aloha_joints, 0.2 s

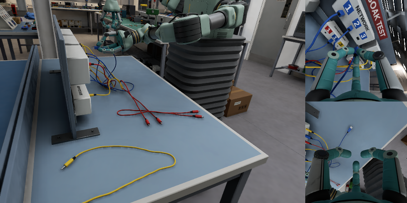R joints 118 39 -115 96 -100 98 18, 516 -229 232, 1 0 -100, -100 -5 -1, 26, tips 0 -21 132, 18 10 133, -18 10 132. L joints 81 23 -101 111 34 -106 -47, 648 59 191, 97 0 -24, 24 -2 97, 9, tips 0 9 145, 12 -7 146, -12 -7 147. Torso joints 402. Base. Camera 828 945 384, -42 -79 -46, -90 43 8
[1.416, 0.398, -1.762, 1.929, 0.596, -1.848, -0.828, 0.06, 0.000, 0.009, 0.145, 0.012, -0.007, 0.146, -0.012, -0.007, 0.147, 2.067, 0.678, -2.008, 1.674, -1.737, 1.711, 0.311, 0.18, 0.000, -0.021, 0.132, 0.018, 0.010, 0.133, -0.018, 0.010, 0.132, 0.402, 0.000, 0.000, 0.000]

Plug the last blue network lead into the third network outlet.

[1.446, 0.380, -1.811, 1.815, 0.550, -1.707, -0.849, 0.00, 0.000, -0.002, 0.139, -0.008, 0.001, 0.135, 0.009, 0.002, 0.134, 2.072, 0.711, -2.008, 1.702, -1.746, 1.727, 0.472, 0.18, 0.000, -0.021, 0.132, 0.017, 0.010, 0.132, -0.017, 0.010, 0.132, 0.402, 0.000, 0.000, 0.000]
